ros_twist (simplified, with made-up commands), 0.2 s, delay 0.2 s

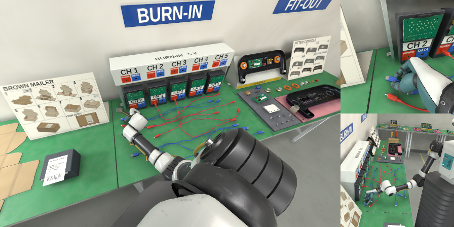R 599 -284 14, 55 34 -76, 53 -85 0, 4, tips 16 31 125, 16 57 126, 7 44 73, -10 40 65, -21 39 59. Base. Head -49 49. Camera 53 -62 688, 42 -50 -76, -75 -66 2

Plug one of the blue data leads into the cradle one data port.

twist: {linear: {x: -0.027, y: 0.008, z: 0.059}, angular: {x: 0.01, y: 0.00, z: -0.04}}
gripper: {position: 0.000}
thumb: {thumb_x: 0.000, thumb_y: 0.000, thumb_z: 0.000}
index: {index_x: 0.000, index_y: 0.000, index_z: 0.000}
middle: {middle_x: 0.000, middle_y: 0.001, middle_z: -0.012}
ring: {ring_x: 0.000, ring_y: 0.000, ring_z: -0.009}
little: {little_x: 0.000, little_y: 0.000, little_z: -0.006}
cmd_vel: {linear: {x: 0.000, y: 0.000}, angular: {z: 0.00}}
head: {pan: 0.00, tilt: 0.00}
